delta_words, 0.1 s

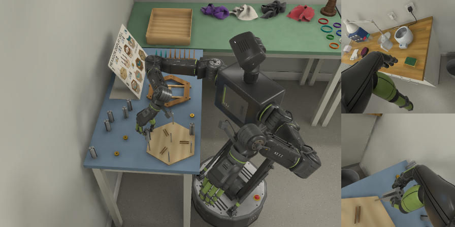R -151 1183 944, 1 100 1, -91 1 -41, 20, tips 15 27 124, 24 61 126, 7 64 126, -10 43 56, -22 42 51. L 121 920 501, 1 100 1, 82 -1 57, 96, tips 15 12 123, 21 -106 124, 4 -106 125, -13 -107 122, -28 -104 102. Base. Camera 2207, -2 75 67, 100 3 0

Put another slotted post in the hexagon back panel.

R down 5 close 15t501514496i498492498m500492497r500499501l500500500 L right 0 B500500500
